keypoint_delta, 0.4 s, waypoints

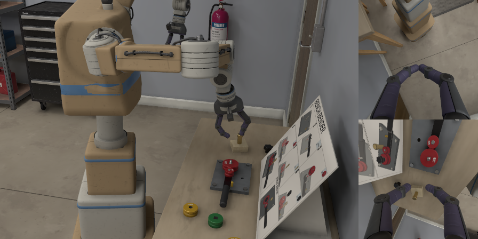R 192 608 1161, 26 95 18, -97 24 9, 31, tips 0 -24 146, 0 23 147. L -18 533 1812, -14 97 -21, -86 -1 52, 0, tips 0 8 145, 0 -5 146. Base. Camera 1599, 1 43 90, 100 -1 0

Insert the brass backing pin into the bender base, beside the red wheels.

R493498552494494534530501463t500500500i500499499 L500500500t500498499i500503498 B500500500
